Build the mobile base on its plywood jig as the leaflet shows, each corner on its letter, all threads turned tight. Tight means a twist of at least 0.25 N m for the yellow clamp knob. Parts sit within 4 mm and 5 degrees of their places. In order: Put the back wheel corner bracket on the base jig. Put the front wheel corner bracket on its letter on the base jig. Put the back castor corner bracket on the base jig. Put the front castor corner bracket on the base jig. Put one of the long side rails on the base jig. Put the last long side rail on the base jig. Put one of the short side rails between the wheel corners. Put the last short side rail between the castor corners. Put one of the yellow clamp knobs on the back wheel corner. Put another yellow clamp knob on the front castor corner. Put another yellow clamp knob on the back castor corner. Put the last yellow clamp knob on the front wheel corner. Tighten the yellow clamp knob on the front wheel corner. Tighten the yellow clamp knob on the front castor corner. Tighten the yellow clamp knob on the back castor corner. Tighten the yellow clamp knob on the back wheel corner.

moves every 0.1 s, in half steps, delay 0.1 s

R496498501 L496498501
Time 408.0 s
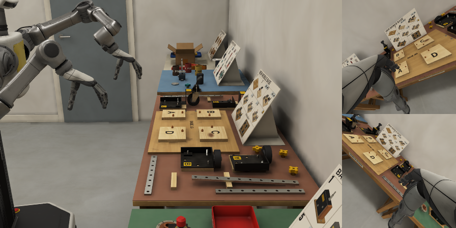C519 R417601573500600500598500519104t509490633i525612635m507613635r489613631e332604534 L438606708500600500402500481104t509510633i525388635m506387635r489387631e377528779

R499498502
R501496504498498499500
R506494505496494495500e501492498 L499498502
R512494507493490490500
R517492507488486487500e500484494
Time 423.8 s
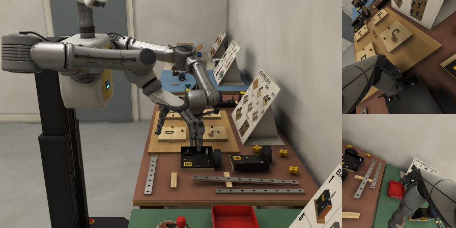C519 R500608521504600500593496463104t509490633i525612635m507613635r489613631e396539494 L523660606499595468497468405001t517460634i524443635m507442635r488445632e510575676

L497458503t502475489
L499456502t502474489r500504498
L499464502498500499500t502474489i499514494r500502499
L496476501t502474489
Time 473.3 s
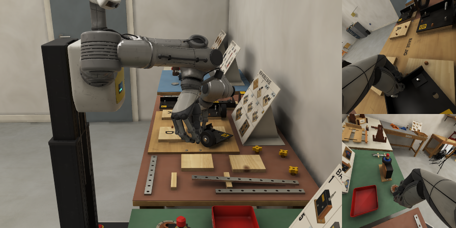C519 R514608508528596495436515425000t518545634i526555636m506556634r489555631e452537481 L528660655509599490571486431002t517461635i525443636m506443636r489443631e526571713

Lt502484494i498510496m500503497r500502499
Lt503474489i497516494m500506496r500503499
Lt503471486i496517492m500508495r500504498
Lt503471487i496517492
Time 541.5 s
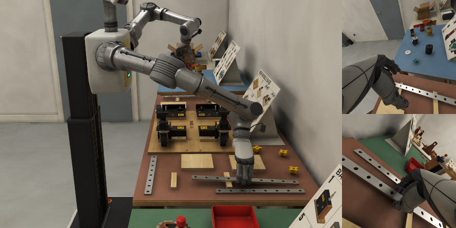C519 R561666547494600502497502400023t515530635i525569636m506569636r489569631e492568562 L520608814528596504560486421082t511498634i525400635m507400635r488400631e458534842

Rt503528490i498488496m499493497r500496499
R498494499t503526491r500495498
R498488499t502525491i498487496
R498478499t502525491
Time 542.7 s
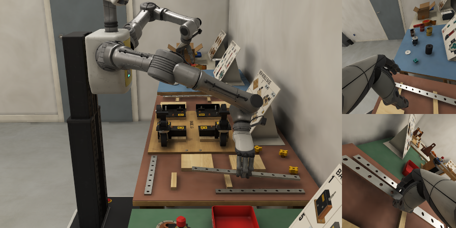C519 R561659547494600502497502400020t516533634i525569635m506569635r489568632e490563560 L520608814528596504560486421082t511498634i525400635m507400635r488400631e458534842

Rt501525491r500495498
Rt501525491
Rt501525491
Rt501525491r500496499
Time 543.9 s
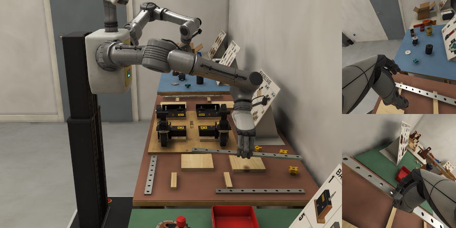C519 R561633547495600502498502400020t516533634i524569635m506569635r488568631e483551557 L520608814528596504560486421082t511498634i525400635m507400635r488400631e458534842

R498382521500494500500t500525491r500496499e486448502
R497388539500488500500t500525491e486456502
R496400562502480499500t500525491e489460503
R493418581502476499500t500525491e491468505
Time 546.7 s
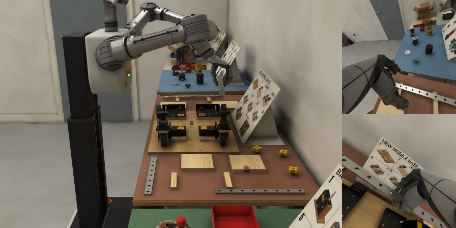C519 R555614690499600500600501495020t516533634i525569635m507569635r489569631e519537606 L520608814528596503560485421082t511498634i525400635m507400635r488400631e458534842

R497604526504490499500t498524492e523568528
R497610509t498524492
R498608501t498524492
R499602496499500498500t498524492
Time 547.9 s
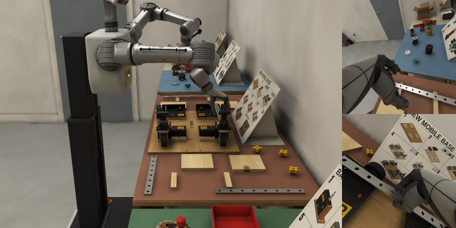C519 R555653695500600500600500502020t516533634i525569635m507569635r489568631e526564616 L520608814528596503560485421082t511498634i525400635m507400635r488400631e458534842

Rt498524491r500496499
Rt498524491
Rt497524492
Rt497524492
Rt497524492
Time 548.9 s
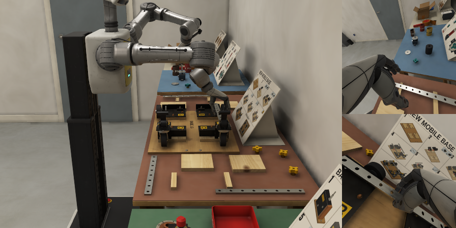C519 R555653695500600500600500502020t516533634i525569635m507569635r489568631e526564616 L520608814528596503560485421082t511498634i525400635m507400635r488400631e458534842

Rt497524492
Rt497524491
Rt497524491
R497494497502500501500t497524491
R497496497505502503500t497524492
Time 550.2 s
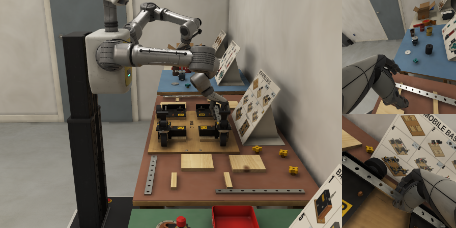C519 R555659695498600504600502501020t516533634i525569635m507569635r489568631e525568614 L520608814528596503560485421082t511498634i525400635m507400635r488400631e458534842

R497504497t497524491
R497498497t497524491
Rt497524491
Rt497524492
Rt497524492
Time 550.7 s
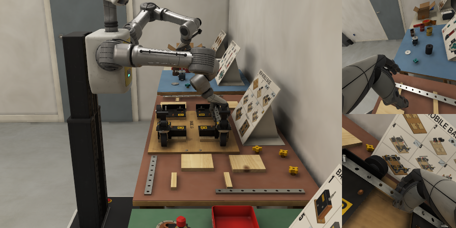C519 R555661695498600504600502501020t516533634i525569635m507569635r489568631e525570615 L520608814528596503560485421082t511498634i525400635m507400635r488400631e458534842

Rt496524492
Rt496524491
Rt496524491
R498500499t497518494i499490497m500495498
Rt499506498i499497499m500498499r500499500
Rt500499500i500501500m500501500r500501500
hold
Ri500501500m500501500r500501500
Rt500499500i500501500m500501500r500501500
Rt500497500i500503500m500503500r500504500
Rt499493500i500507500m500507500r500507500
Ri500506500m500506500
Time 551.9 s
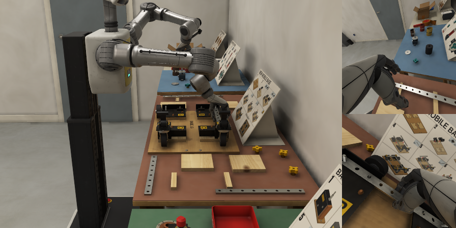C519 R554661695498600504600502501027t515529634i525572636m507572635r489572631e525570615 L520608814528596503560485421082t511498634i525400635m507400635r488400631e458534842

Rt499496500i500503500m500503500
Rt500499500
hold
R499496498
R499484498
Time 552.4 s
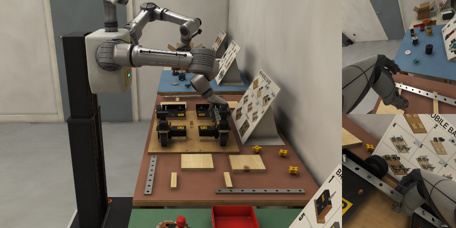C519 R554661695498600504600502501037t514524634i525577636m507577635r489577631e525570615 L520608814528596503560485421082t511498634i525400635m507400635r488400631e458534842

R498472499
R498466499
R497466497
R498476499
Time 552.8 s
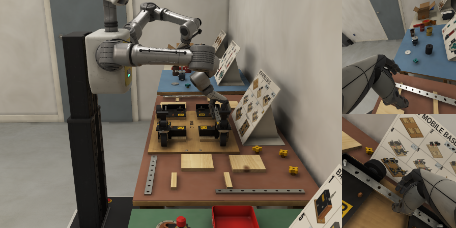C519 R555656695498600504600502501036t514524634i525577636m507577635r489577631e525567614 L520608814528596503560485421082t511498634i525400635m507400635r488400631e458534842

R498490499
hold
hold
hold
R498484499 L500508500501504502500i500502500m500502500r500502500
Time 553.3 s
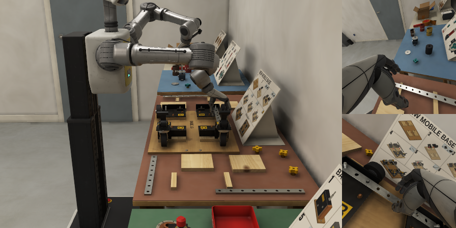C519 R555654695498600504600502501036t514524634i525577636m507577635r489577631e525565614 L520608814528596503560485421082t511498634i525400635m507400635r488400631e458534842

R497468497 L503522503504512505500t501496500i500505500m500505500r500506500
R498440492 L509544508505524511500t501493500i500508500m500508500r500509500
R496416487 L514564510507534515500t502490500i500510500m500510500r500511500
R489400472500502500500 L517578514505540517500t502490500i500511500m500511500r500511500
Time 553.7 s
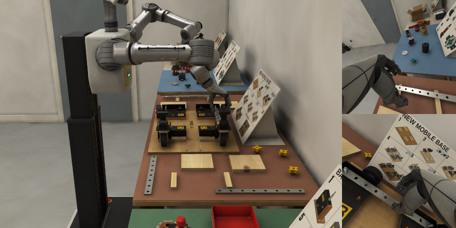C519 R554645694498600504600502501036t514524634i525577636m507577635r489577631e525561612 L521615816523597503551491414071t511493634i525407635m507407635r489407631e460535842

R483400451498504501500 L517584516505544517500t502490500i500511500m500511500r500511500e541516492
R476414428498506501500 L515586516503544518500t502490500i500511500m500511500r500506500
R471432411498508499500 L515584514503542516500t502490500i500505500m500505500r500505500
R467454397498510499500 L514584512502538514500t500501500i500501500m500501500r500504500
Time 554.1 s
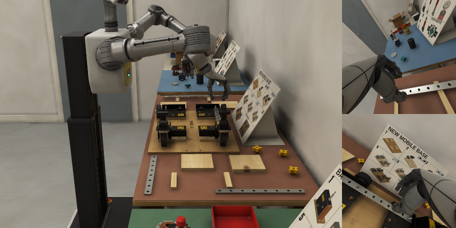C519 R551627683499600504600501497036t514524634i525577636m507577635r489577631e520547602 L525633819510599501524498403044t513481634i525420635m507420636r489419631e468539840

R463468392498510501500 L514582510502534512500t500494499i500505499m500503499
R462478388498510501500 L511582509499528509500t500501500i500502500m500502500r500501500
R464482388498510501500 L507576508498522507500i499500500m500501500e536528489
R463484386498510499500 L501558504t500492499i499504500m500502500
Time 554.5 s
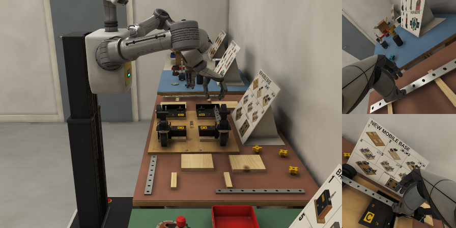C519 R544620661500600503600500490036t514524634i525577636m507577635r489577631e508540583 L527651821501600499501499400038t514478634i525424635m507423635r489422631e475545839

R461484386498510499500 L500536500500506500500t500499500i500499500m500501500
R461482386498510501500 L498516499t500497500i500501500r500501500
R461482386498510501500e393484424 L498504499t500502500i501498500m500499500
R464484388498510499500e387488430 Lt500501500
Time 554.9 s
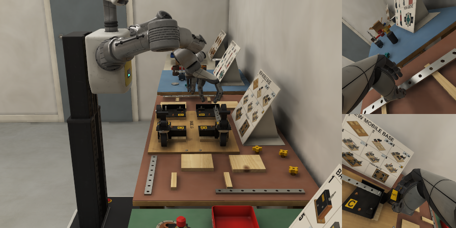C519 R536617638501600502599499483036t514524634i525577636m507577635r489577631e489538565 L527658822500600499497499400035t514475634i524424635m506424635r489422631e479548837

R462484390498510499500e380494436 L499498498
R462482390498510501500e372496443
R464482388500510500500e368498457
R464482388499510498500
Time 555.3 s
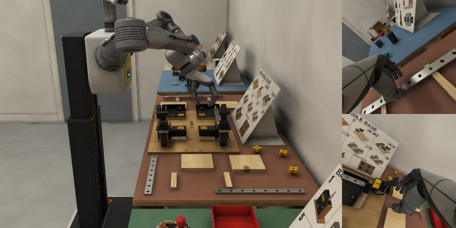C519 R529614616502600501597498477036t514524634i525577636m507577635r489577631e463536551 L528658822500600499497499400036t514476634i525423635m507423635r489423631e479549837

R462482390499510498500
R462482390498510499500
R465484392498512499500
R467484397498510499500
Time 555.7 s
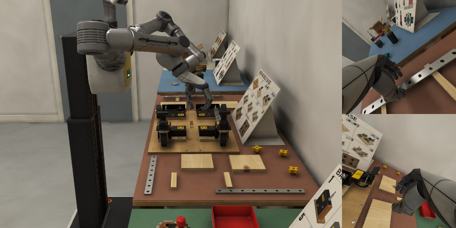C519 R521610593504600500595497470036t514524634i525577636m507577635r489577631e433536546 L527658822500600499497499400037t514476634i525423635m507423635r489423631e479549837

R470484407499508498500
R477486430500506500500
R484492453500506500500
R491496478
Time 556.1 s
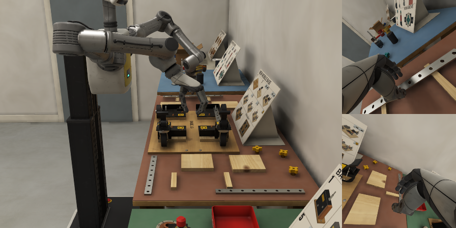C519 R515608575504600500593496465036t514524634i525577636m507577635r489577631e414537547 L527658822500600499497499400037t514476634i525423635m507423635r489423631e479549837

hold
hold
hold
hold
hold
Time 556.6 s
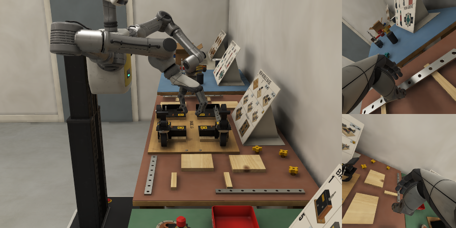C519 R515607574504600499593496464036t514524634i525577636m507577635r489577631e411537548 L528658822500600499497499400037t514476634i525423635m506423635r489423631e480549837

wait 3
R499498502
hold
hold
R498500501
hold
L498500501
L496506501
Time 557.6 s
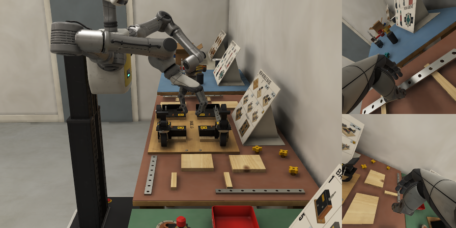C519 R515608574504600499593496464036t514524634i525577636m507577635r489577631e412537548 L528658822500600499497499400037t514476634i525423635m507423635r489423631e480549837

L494514500
L494524500500498500500
L494530500
L496528499
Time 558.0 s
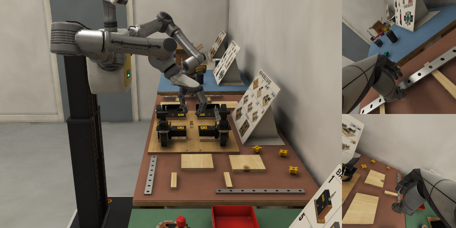C519 R515608574504600499593496464036t514524634i525577636m507577635r489577631e412537548 L527661822500600499498499400037t514476634i525423635m507423635r489423631e481550837

L498522501
hold
L498502501
hold
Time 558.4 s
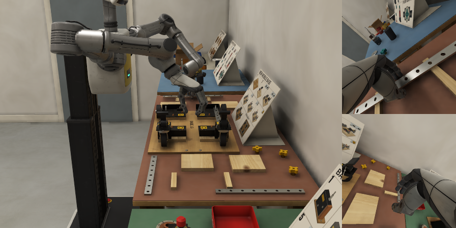C519 R515608574504600499593496464036t514524634i525577636m507577635r489577631e412537548 L527666822500600499498499400037t514476634i525423635m507423635r489423631e483553836

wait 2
Lt500498500i500503500m500503500r500503500
Lt501496500i500504500m500505500r500505500
Li500504500m500505500
Lt500497500i500504500m500505500r500505500
Lt500497500i500504500m500505500r500505500
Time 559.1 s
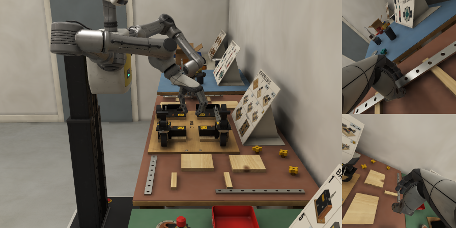C519 R515608574504600499593496464036t514524634i525577636m507577635r489577631e412537548 L527666822500600499498499400029t515472634i525427635m506427635r489427631e483553836

Li500504500m500505500
Lt500497500i500504500m500505500r500505500
Lt500502500i500504500m500502500r500505500
Li500505500m500500499r500500501
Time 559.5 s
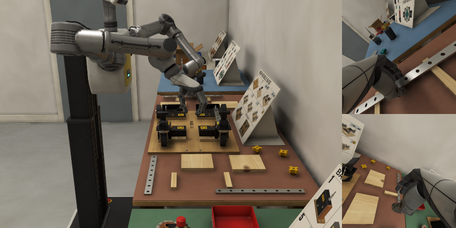C519 R515608574504600499593496464036t514524634i525577636m507577635r489577631e412537548 L527666822500600499498499400023t515471634i525432635m507432636r489433632e483553836

Lt500495499i499502499m500502499r500501500
Lt502483496i499505498m500505498r500502499
Lt503474492i498510496m500507497r500505498
L498496501t503474492i499512496m500507498
L498490501t502475492m499508497
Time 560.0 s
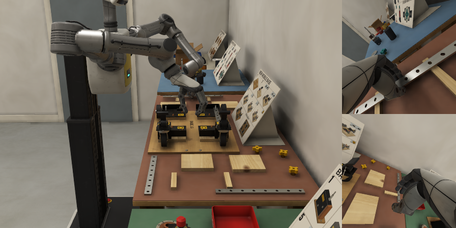C519 R515608574504600499593496464036t514524634i525577636m507577635r489577631e412537548 L527666822500600499498499400020t515470634i525434635m507433635r489433631e483553836

L498480501t502475492
L498466501t502475492i498512496
L498460501t502475492m500508497
L498462499t502475492
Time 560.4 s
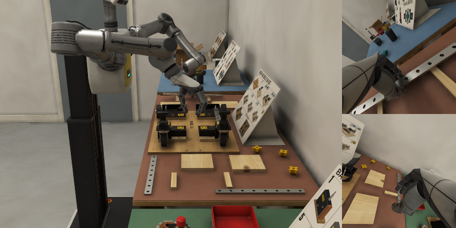C519 R515608574504600499593496464036t514524634i525577636m507577635r489577631e412537548 L527662822500600499498499400020t515469634i525433635m506433635r489434631e481551837

L498474499t502476492
Lt502476492
Lt502476492
Lt502476492
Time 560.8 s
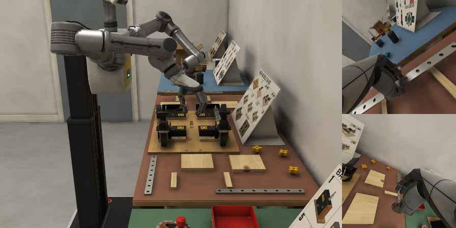C519 R515608574504600499593496464036t514524634i525577636m507577635r489577631e412537548 L527658822500600499498499400020t515469634i525433635m506433635r489434631e479549838

Lt502476492
L498494499t502476492r500503499
Lt502476492
Lt502476492
Lt502476492
L498488499t501476492
